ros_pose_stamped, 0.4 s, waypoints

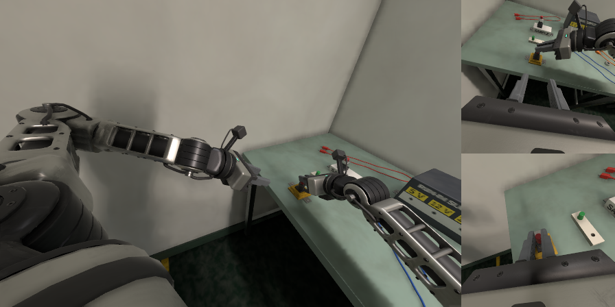R 584 88 876, 54 62 -57, 76 -65 1, 13. L 412 183 961, 71 -41 -57, -50 -87 0, 40. Base. Camera 109 54 1263, 65 50 -58, 61 -79 0
right_pose: {position: {x: 0.5843, y: 0.0881, z: 0.8765}, orientation: {x: -0.806, y: -0.371, z: -0.420, w: 0.190}}
right_gripper: {position: 0.0126}
left_pose: {position: {x: 0.4125, y: 0.1825, z: 0.9609}, orientation: {x: 0.855, y: -0.230, z: 0.448, w: 0.121}}
left_gripper: {position: 0.0399}
base: {forward: 0.0000, left: 0.0000, turn_left: 0.000}

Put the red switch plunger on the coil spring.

right_pose: {position: {x: 0.5863, y: 0.0897, z: 0.8715}, orientation: {x: -0.819, y: -0.377, z: -0.393, w: 0.178}}
right_gripper: {position: 0.0079}
base: {forward: 0.0001, left: 0.0000, turn_left: 0.000}
